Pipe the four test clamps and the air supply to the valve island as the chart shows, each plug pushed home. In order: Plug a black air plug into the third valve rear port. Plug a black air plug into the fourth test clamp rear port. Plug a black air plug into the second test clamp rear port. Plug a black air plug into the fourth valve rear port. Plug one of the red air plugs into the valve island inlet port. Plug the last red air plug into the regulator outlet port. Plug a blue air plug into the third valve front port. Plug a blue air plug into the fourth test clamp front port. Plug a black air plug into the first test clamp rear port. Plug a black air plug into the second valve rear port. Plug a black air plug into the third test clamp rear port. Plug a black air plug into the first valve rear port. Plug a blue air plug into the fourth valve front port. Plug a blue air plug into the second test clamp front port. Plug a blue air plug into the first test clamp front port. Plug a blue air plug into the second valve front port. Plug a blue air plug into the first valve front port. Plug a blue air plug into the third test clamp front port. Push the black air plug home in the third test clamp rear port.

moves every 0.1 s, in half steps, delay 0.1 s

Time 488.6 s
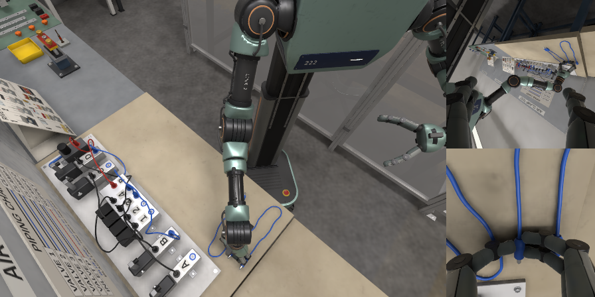C559 R516738278501599490576492435007t500486628i512510630m488510630e514657361 L636660353407534512502536407126t500575645i512426647m488426647e701638425

R496478503489506498500
R491474504480510494500
R489476504471514489500
R485478505465520487500
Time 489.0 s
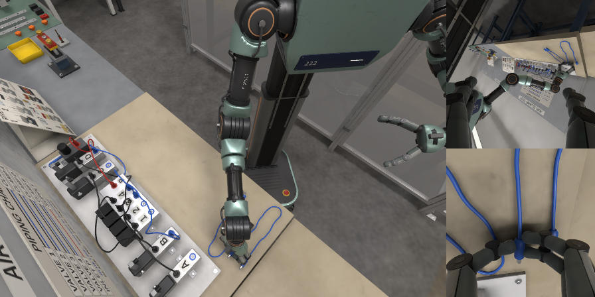C559 R516735278502598483573486433006t500486628i512510630m488510630e511660366 L636660352407534512502536407126t500575645i512426647m488426647e701638425

R481474506460526483500t500518489i500485491m500484491
R480468504459530477500t500517490
R478464502460532471500t500514492i500488493m500487493
R476460503461534465500t500516490i500486492m500485492
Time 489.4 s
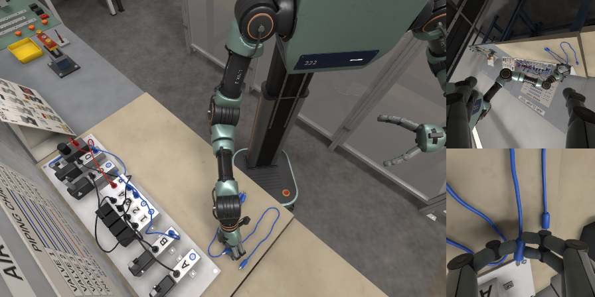C559 R512730278508589456557460429005t500487629i512509631m488509630e503663382 L636660353407534512502536407126t500575645i512426647m488426647e701638425

R474458505462534463500t500518488i500484490m500483490
R473458505466534460500
R473458505469532457500t500519487
R474456503471532455500t500518488
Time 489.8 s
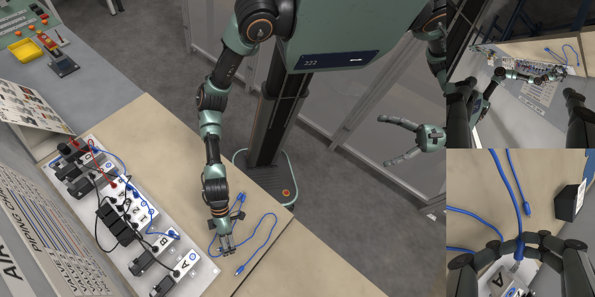C559 R507721278516571432525430433005t500487629i512509631m488509631e492661395 L635660353407534512502536407126t500575645i512426647m488426647e701638425

R474458503472532452500t500514491i500487492m500486493
R474460503474532452500m500487493
R474462505477530454500
R476464505479530453500t500514491i500488492
